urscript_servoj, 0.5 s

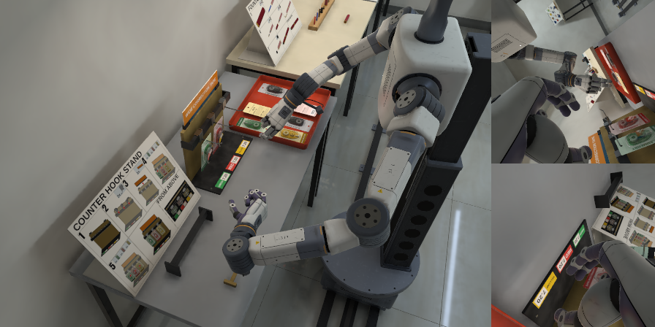R joints 34 29 -62 116 19 -67 -23, 500 -34 116, 58 -25 -78, 21 97 -15, 48, tips 15 16 125, 23 78 125, 6 79 126, -10 40 66, -22 39 59. L joints 39 66 -51 59 -23 98 -12, 507 396 217, 61 -77 -18, 78 62 0, 49, tips 15 -15 124, 24 -79 125, 6 -80 125, -10 -40 66, -22 -39 60. Torso joints 737. Base. Camera 343 1162 1182, 14 -68 -72, -98 -19 0
servoj([0.6008, 0.5108, -1.0790, 2.0265, 0.3285, -1.1752, -0.3965]) # right
rq_move(129) # right
set_thumb([0.015, 0.016, 0.125]) # right
set_index([0.023, 0.078, 0.125]) # right
set_middle([0.006, 0.079, 0.126]) # right
set_ring([-0.010, 0.040, 0.066]) # right
set_little([-0.022, 0.039, 0.059]) # right
servoj([0.6799, 1.1443, -0.8858, 1.0293, -0.4004, 1.7064, -0.2181]) # left
rq_move(124) # left
set_thumb([0.015, -0.015, 0.124]) # left
set_index([0.024, -0.079, 0.125]) # left
set_middle([0.006, -0.080, 0.125]) # left
set_ring([-0.010, -0.040, 0.066]) # left
set_little([-0.022, -0.039, 0.060]) # left
set_torso([0.737])
set_base([0.000, 0.000, 0.0000])

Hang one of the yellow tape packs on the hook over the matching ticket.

servoj([0.5784, 0.7824, -0.8958, 1.8739, 1.2811, -1.1556, -0.6490]) # right
set_thumb([0.015, 0.015, 0.125]) # right
set_index([0.024, 0.079, 0.126]) # right
set_little([-0.021, 0.039, 0.059]) # right
servoj([0.6813, 1.1427, -0.8862, 1.0264, -0.4017, 1.7075, -0.2176]) # left
rq_move(123) # left
set_little([-0.021, -0.039, 0.060]) # left
set_base([0.000, 0.000, -0.0003])
